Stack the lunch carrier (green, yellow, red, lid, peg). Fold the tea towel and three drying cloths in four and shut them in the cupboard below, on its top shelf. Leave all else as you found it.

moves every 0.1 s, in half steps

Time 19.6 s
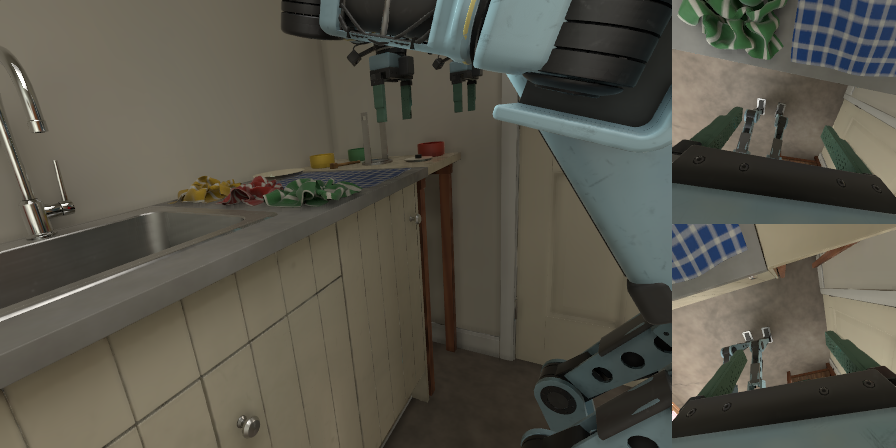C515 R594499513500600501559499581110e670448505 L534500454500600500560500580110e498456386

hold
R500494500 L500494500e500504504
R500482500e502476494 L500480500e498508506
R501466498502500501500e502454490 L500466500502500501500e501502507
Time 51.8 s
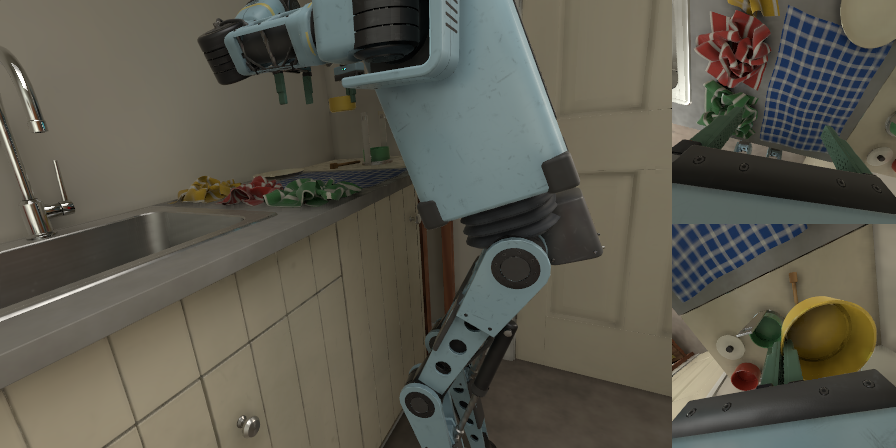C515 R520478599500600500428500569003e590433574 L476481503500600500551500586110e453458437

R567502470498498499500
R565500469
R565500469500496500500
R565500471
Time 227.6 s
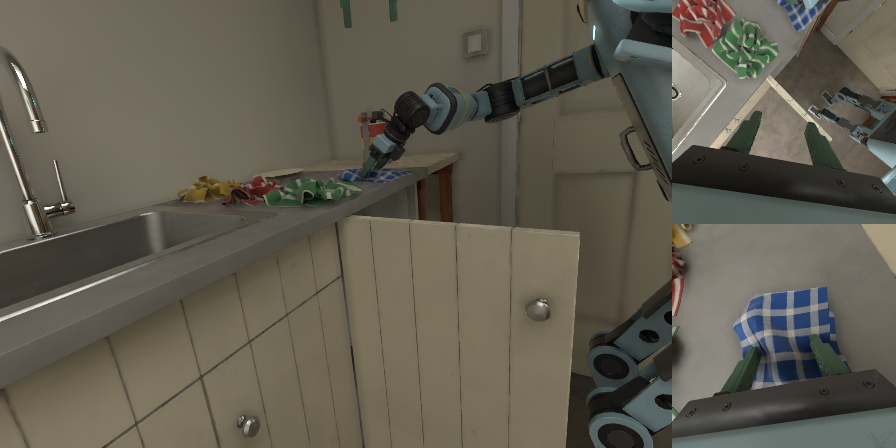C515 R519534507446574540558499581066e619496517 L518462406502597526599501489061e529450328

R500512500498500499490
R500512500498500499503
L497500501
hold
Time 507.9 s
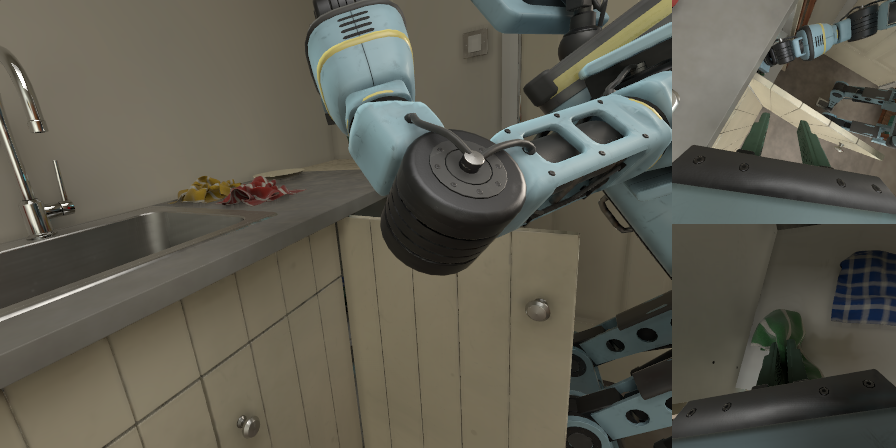C515 R490613478431569522531501595010e603567484 L514515403515588545595500469040e521518323

R498498499e508516466
Re506514470
R500500500
hold
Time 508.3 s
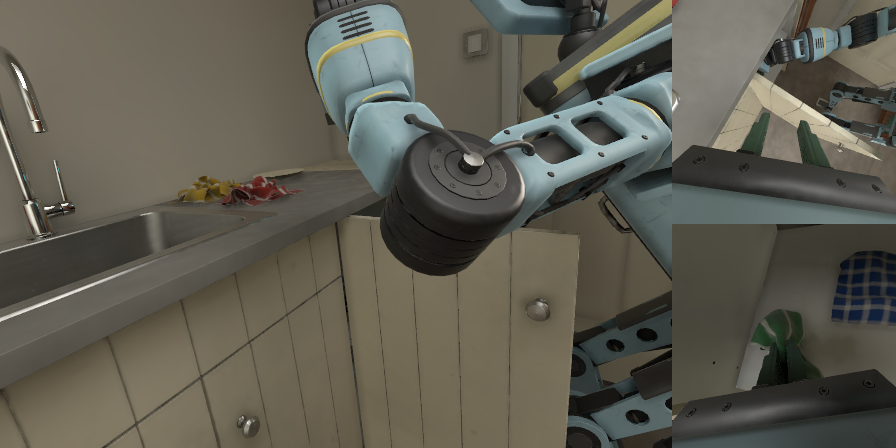C515 R490613478431568522531501595010e604569478 L514515403515588545595500469040e520518323

R500500500502500501500
hold
hold
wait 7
B502500500
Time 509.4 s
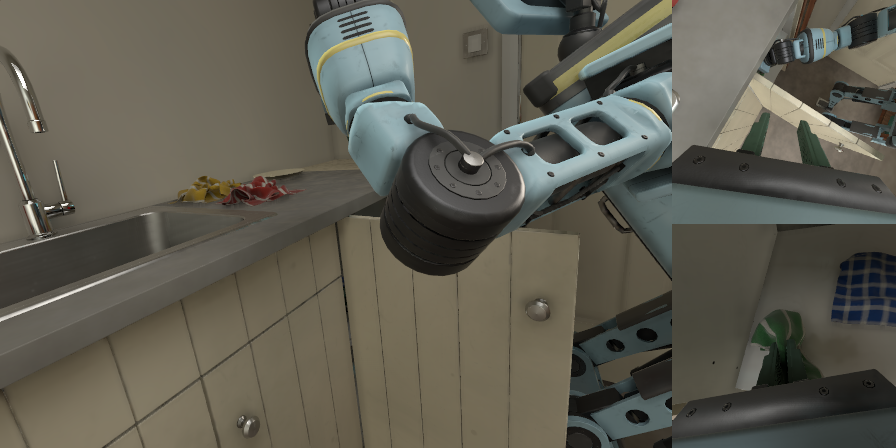C515 R490613478430568522531500595010e604569478 L514515403515588545595500469040e520518323

B503500500
B505499500
B506499500
B508499500
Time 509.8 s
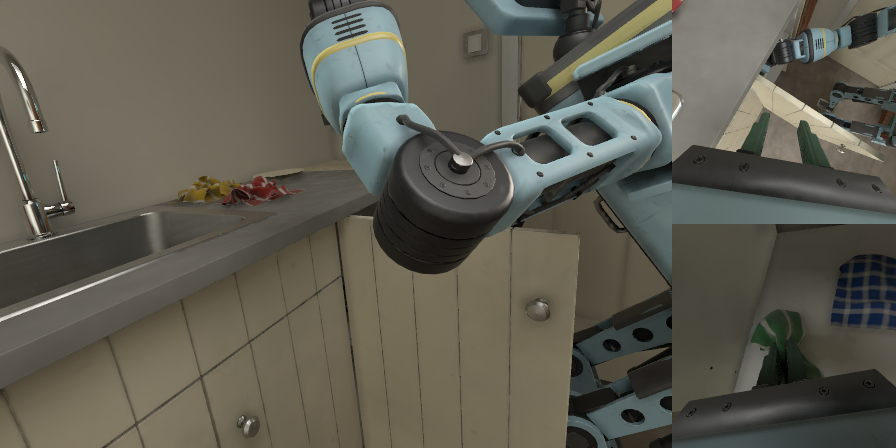C515 R488613480430568522531500595010e603569479 L513515404515588545595500469040e519518324

B509499500
B510499500
B511499500
B512499500
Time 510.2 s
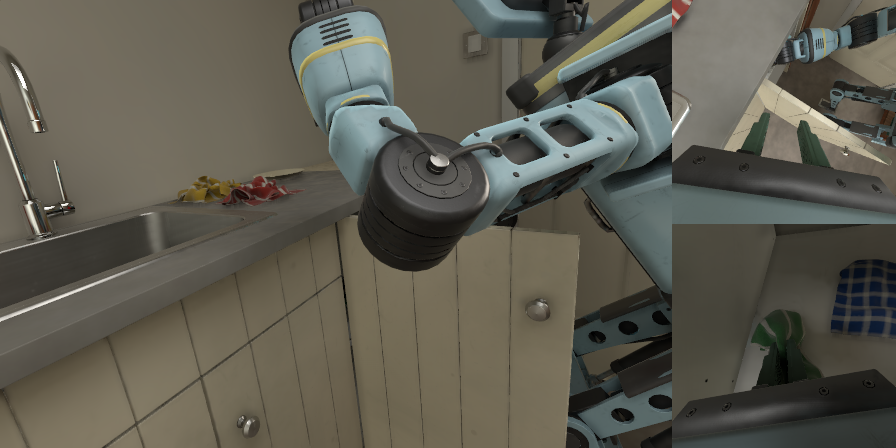C515 R484613483430568522531500595010e599569482 L509515407515588545595500469040e515518326

L500500500 B513499500
B514499500
B515498500
B516498500
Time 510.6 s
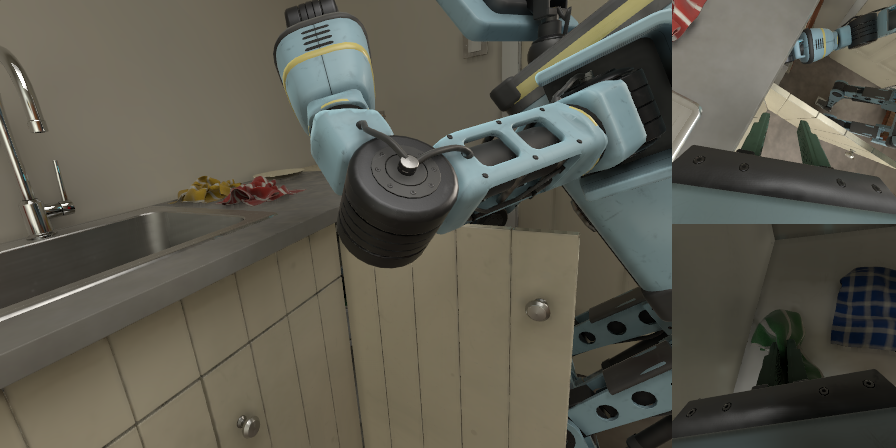C515 R479613486430568523531500595010e594569485 L504515411515588545595500469040e510518330

B516498499
B516499499
B516499500
B517498500
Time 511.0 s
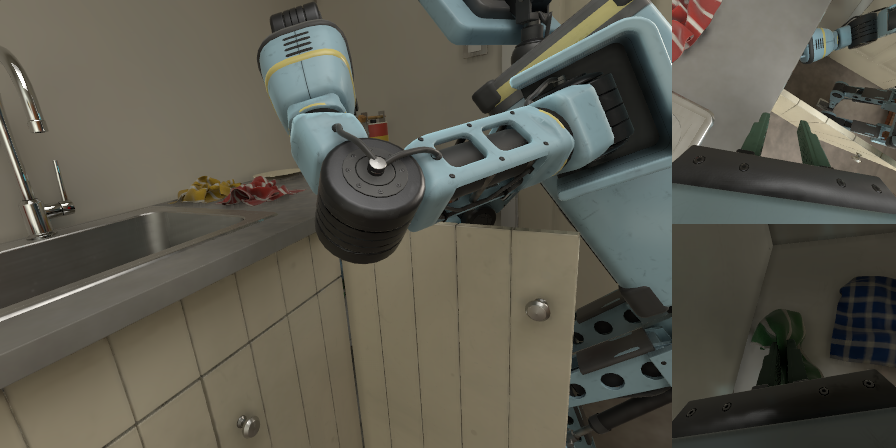C515 R473613491430568523531500595010e588569489 L498515415515588545595500469040e504518334

B517498500
B516498500
B515499500
B515499500
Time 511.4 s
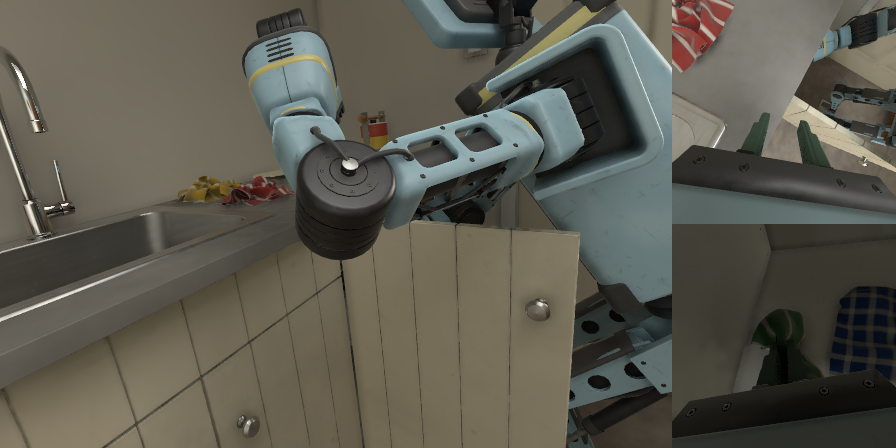C515 R468613495430568523531500595010e583569494 L492515420515588545595500469040e499518339

B514498500
B513498500
B512499500
B511499500
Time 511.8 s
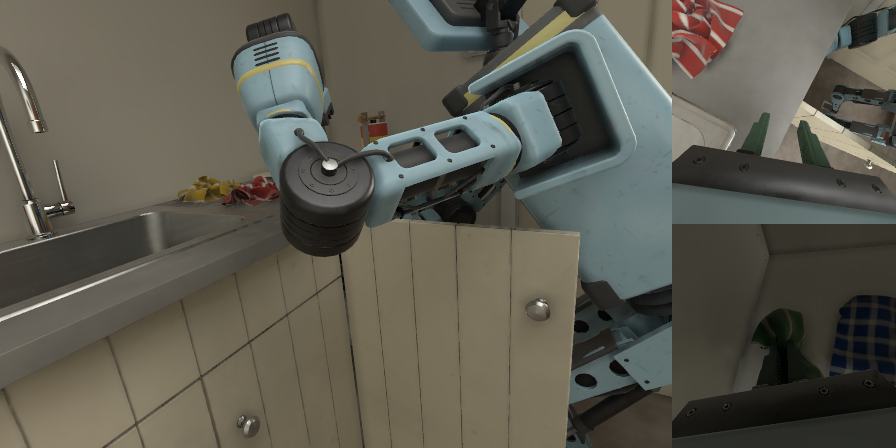C515 R463613498430568523531500595010e578569497 L488515423515588545595500469040e494518342

B510499500
B509499500
B508499500
B506500500
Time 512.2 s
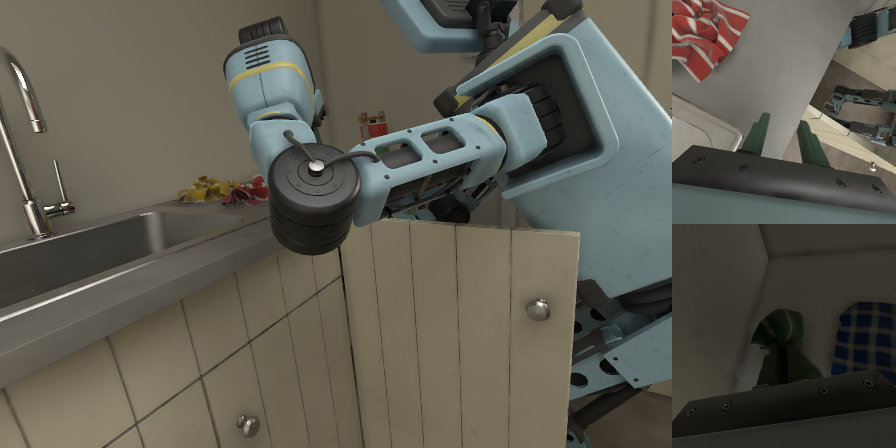C515 R460613501430568523531500595010e575569500 L485515425515588545595500469040e491518345

B504500500
B503500500
hold
hold
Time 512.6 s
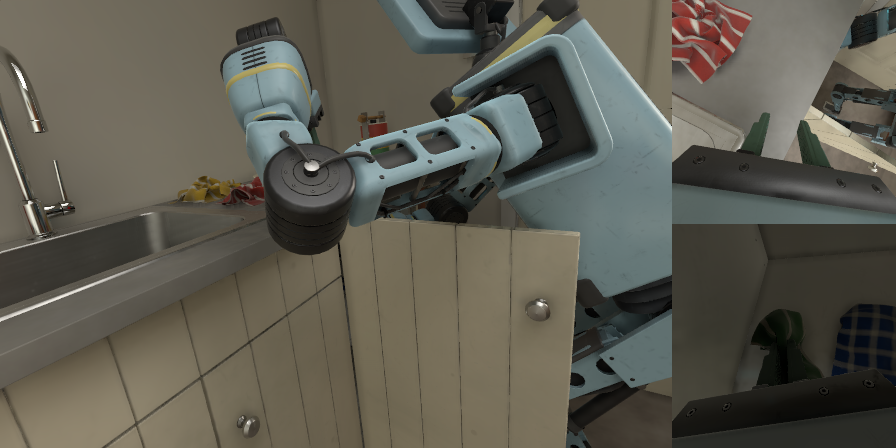C515 R459613501430568523531500595010e573569500 L484515426515588545595500469040e489518345

hold
hold
hold
hold
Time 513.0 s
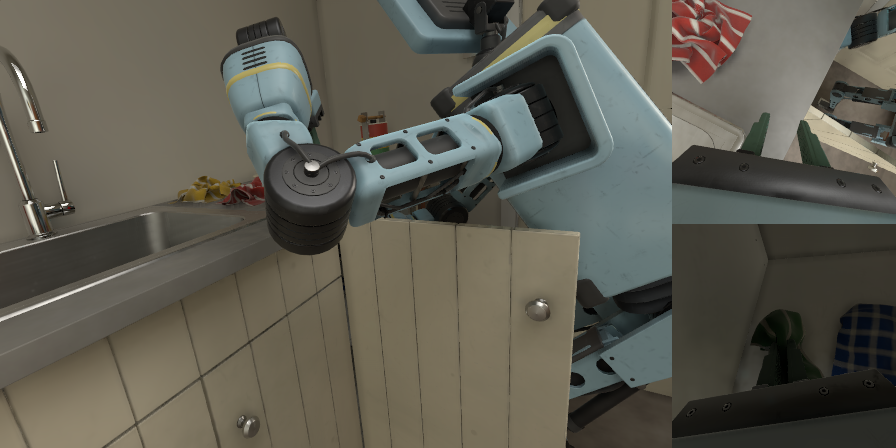C515 R459613501430568523531500595010e574569500 L484515426515588545595500469040e490518345

hold
hold
hold
hold
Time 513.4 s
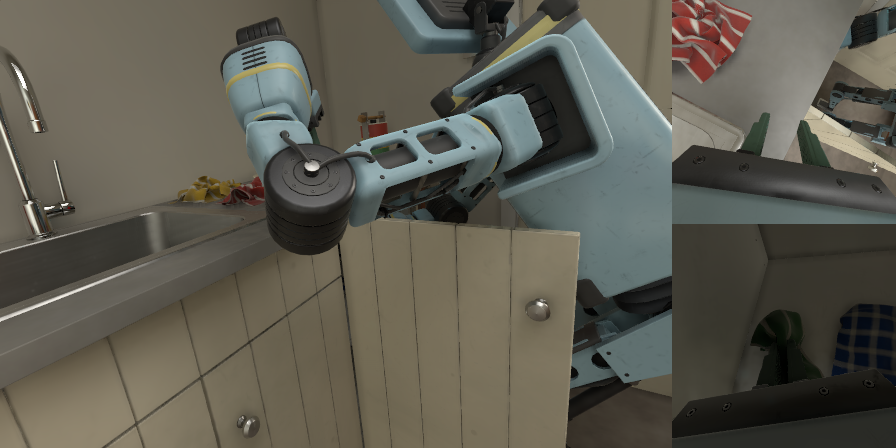C515 R459613501430568523531500595010e574569500 L484515426515588545595500469040e490518345

hold
hold
hold
hold
hold
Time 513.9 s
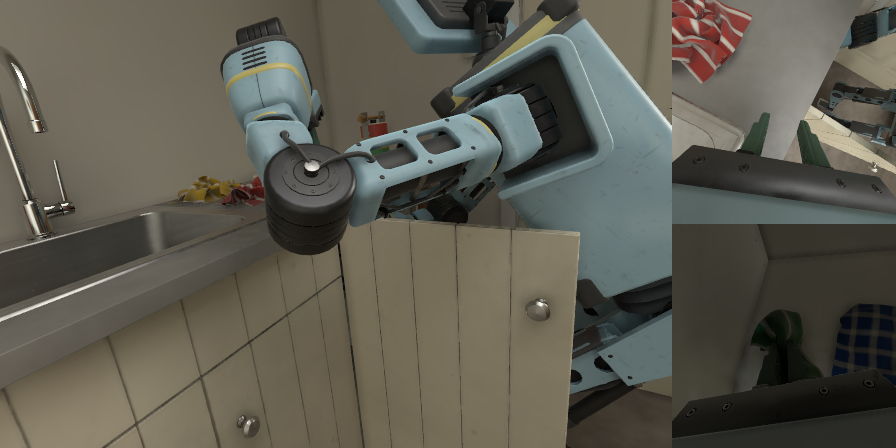C515 R459613501430568523531500595010e573569500 L484515426515588545595500469040e490518345

R498500499
R497502497
R495502491500502500500
R492504488501504498500
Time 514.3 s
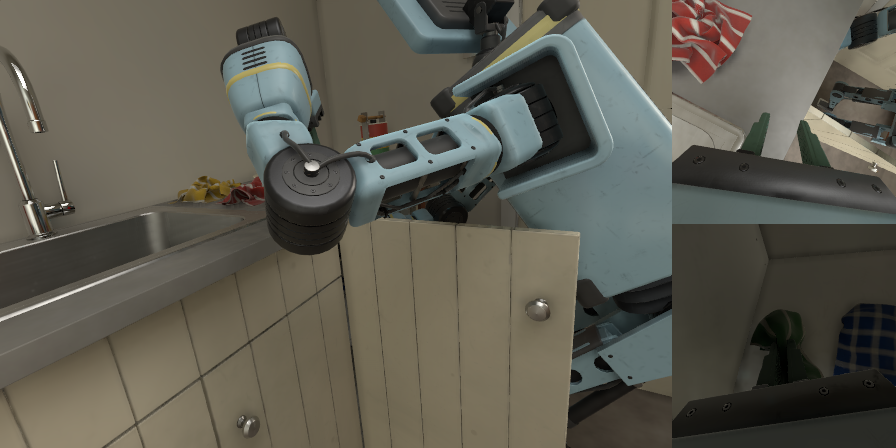C515 R459613500431568523531500595010e573569499 L484515426515588545595500469040e490518345

R488504486499504497500
R487506484498504499500
R488506486500506500500
R492506488501504498500
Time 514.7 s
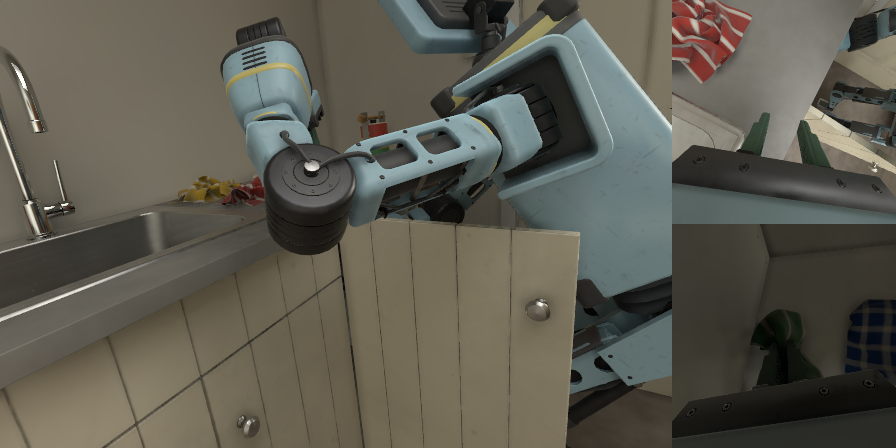C515 R456615497432569525535500594010e569566495 L484515426515588545595500469040e490518345

R496510494499504497500
R500512500
R502514505500504500500
R506514507500504500500
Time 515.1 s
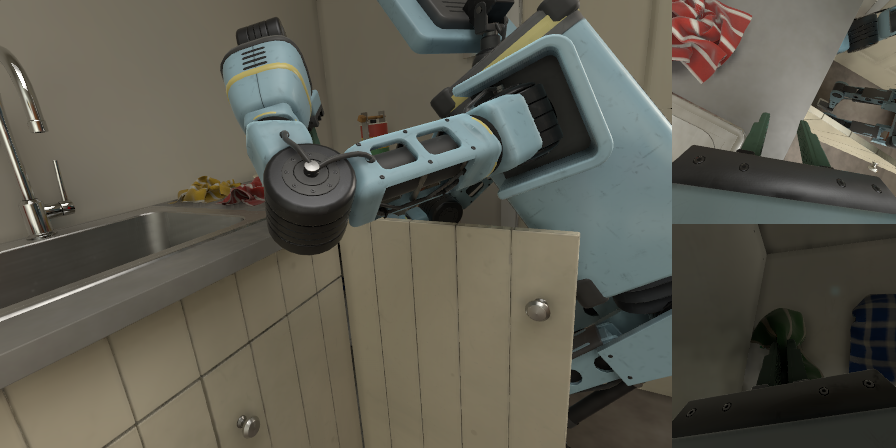C515 R456617497434570527537500593010e567564493 L484515426515588545595500469040e490518345

R506514507498504499500
R506514507
R504514506500502500500
R506514507501504498500
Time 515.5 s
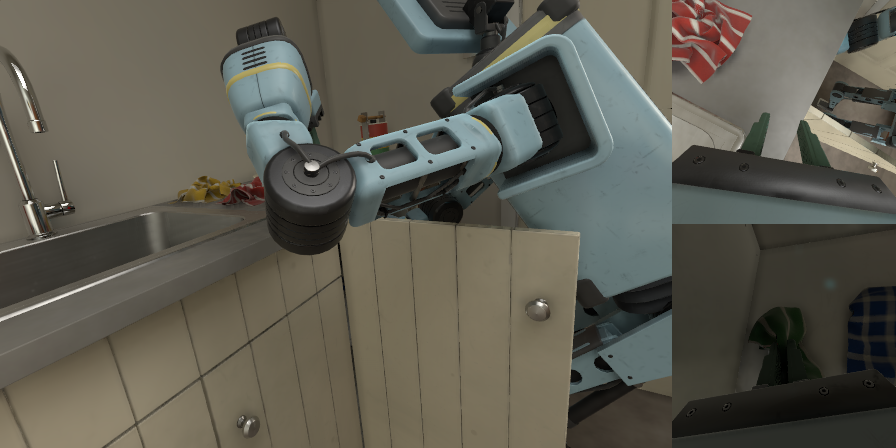C515 R457620498434570528540500592010e567564493 L484515426515588545595500469040e490518345

R506514507
R506512507
R506514507
R507514505
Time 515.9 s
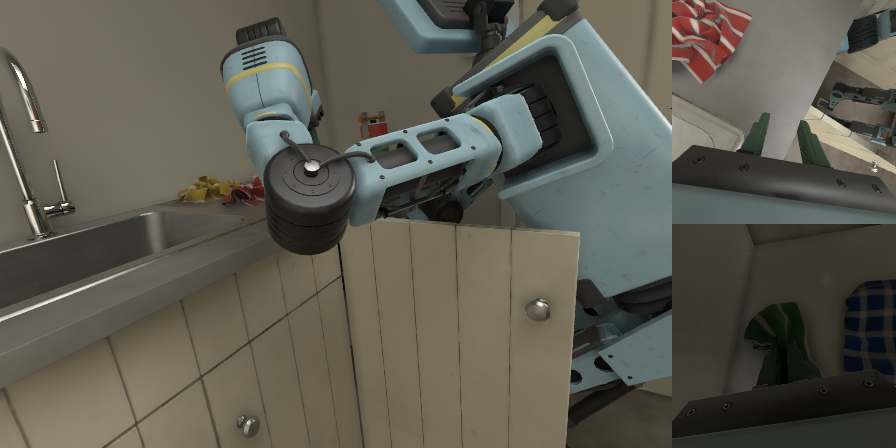C515 R458623500435571529541500591010e568565493 L484515426515588545595500469040e490518345

R507514505
R505514504
R505514504
R505512504
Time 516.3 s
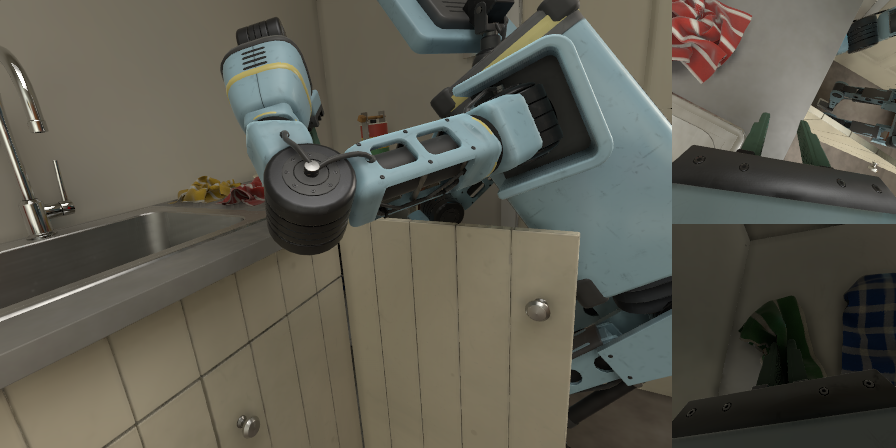C515 R459626501435571529541500591010e568565493 L484515426515588545595500469040e490518345

hold
R501504503
hold
hold
